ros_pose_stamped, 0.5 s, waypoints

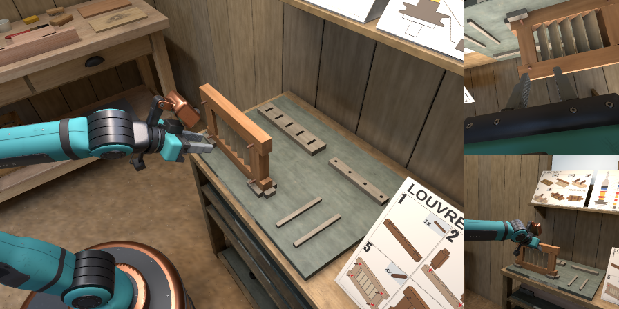R 465 -84 238, 82 0 -57, 0 100 0, 40. Base. Camera 246 -649 771, 33 64 -70, 84 -54 -9
pose: {position: {x: 0.4648, y: -0.0843, z: 0.2383}, orientation: {x: 0.000, y: 0.886, z: -0.001, w: 0.464}}
gripper: {position: 0.0397}
base: {forward: 0.0000, left: 0.0000, turn_left: 0.000}

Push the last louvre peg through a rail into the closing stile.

pose: {position: {x: 0.4648, y: -0.0843, z: 0.2383}, orientation: {x: -0.001, y: 0.887, z: -0.001, w: 0.461}}
base: {forward: -0.0004, left: 0.0002, turn_left: 0.000}
